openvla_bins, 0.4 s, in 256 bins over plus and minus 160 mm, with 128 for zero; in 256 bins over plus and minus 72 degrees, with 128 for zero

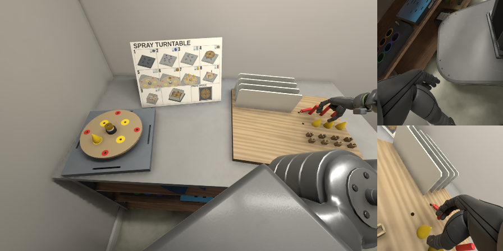R 577 -43 630, 0 62 79, -22 -77 60, 40, tips 13 13 105, 20 66 106, 6 66 106, -8 34 56, -18 34 49. L -250 712 641, -14 90 42, -27 38 -89, 81, tips 13 10 103, 18 -89 104, 3 -90 105, -11 -90 102, -24 -88 86. Base. Head -32 52. Camera 1376, 0 -62 -79

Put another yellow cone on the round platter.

128 141 144 128 127 127 128 128 128 128 128 128 128 128 128 128 128 128 128 128 128 128 128 128 128 128 128 128 255 128 128 128 128 128 128 128 128 128 128 128 128 128 128 128 128 128 128 128 128
